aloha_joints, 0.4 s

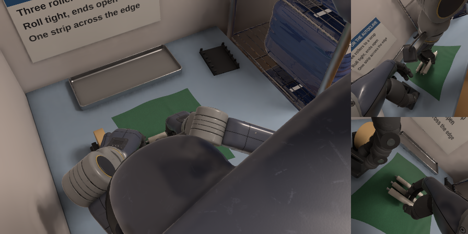R joints -31 14 -22 94 -24 -84 51, 411 53 884, 0 0 -100, 100 0 0, 12, tips 15 33 124, 24 60 125, 6 60 125, -10 42 56, -22 42 51. L joints 11 -9 10 129 39 -89 -46, 365 183 973, 15 -10 -98, -80 57 -18, 40, tips 15 -19 124, 23 -74 125, 6 -74 125, -10 -40 66, -22 -39 59. Torso joints 660. Base. Camera -54 265 1643, 57 -25 -78, -44 -90 -3
[0.199, -0.149, 0.175, 2.255, 0.682, -1.559, -0.796, 0.41, 0.015, -0.019, 0.124, 0.023, -0.074, 0.125, 0.006, -0.074, 0.125, -0.010, -0.040, 0.066, -0.022, -0.039, 0.059, -0.538, 0.241, -0.379, 1.646, -0.422, -1.462, 0.886, 0.12, 0.015, 0.033, 0.124, 0.024, 0.060, 0.125, 0.006, 0.060, 0.125, -0.010, 0.042, 0.056, -0.022, 0.042, 0.051, 0.660, 0.000, 0.000, 0.000]

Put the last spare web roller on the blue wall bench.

[0.200, -0.148, 0.176, 2.254, 0.682, -1.560, -0.796, 0.42, 0.015, -0.019, 0.124, 0.024, -0.075, 0.125, 0.006, -0.074, 0.125, -0.010, -0.040, 0.067, -0.021, -0.039, 0.059, -0.533, 0.223, -0.379, 1.602, -0.430, -1.405, 0.905, 0.00, 0.016, 0.041, 0.122, 0.023, 0.056, 0.124, 0.006, 0.055, 0.123, -0.011, 0.041, 0.057, -0.021, 0.041, 0.051, 0.660, 0.000, 0.000, 0.000]
